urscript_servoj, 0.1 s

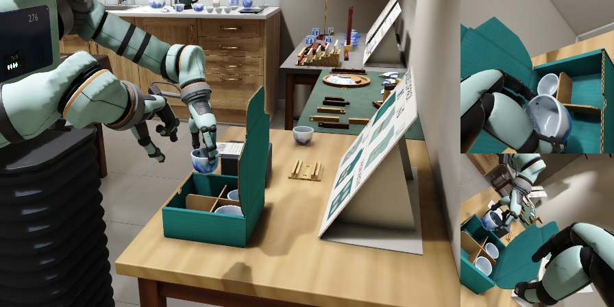R joints 38 65 -20 97 138 -75 -41, 493 -235 247, 22 36 -91, 12 91 39, 19, tips 13 17 104, 13 62 105, 5 37 63. L joints 52 34 -48 108 70 -86 49, 467 20 129, 0 1 -100, -71 71 0, 35, tips 13 -6 105, 12 -70 105, 5 -37 53. Torso joints 295. Base. Camera 781 -904 521, -25 89 -37, 96 26 -1
servoj([0.6707, 1.1266, -0.3548, 1.6894, 2.4102, -1.3034, -0.7188]) # right
rq_move(194) # right
set_thumb([0.013, 0.017, 0.104]) # right
set_index([0.013, 0.062, 0.105]) # right
set_middle([0.005, 0.037, 0.063]) # right
servoj([0.9064, 0.5901, -0.8464, 1.8790, 1.2223, -1.4925, 0.8567]) # left
rq_move(143) # left
set_thumb([0.013, -0.006, 0.105]) # left
set_index([0.012, -0.070, 0.105]) # left
set_middle([0.005, -0.037, 0.053]) # left
set_torso([0.295])
set_base([0.000, 0.000, 0.0000])

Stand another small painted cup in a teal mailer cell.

set_middle([0.005, 0.036, 0.062]) # right
servoj([0.8931, 0.5767, -0.8550, 1.8671, 1.1934, -1.4739, 0.8465]) # left
rq_move(192) # left
set_thumb([0.014, -0.023, 0.103]) # left
set_index([0.014, -0.054, 0.103]) # left
set_middle([0.005, -0.038, 0.053]) # left
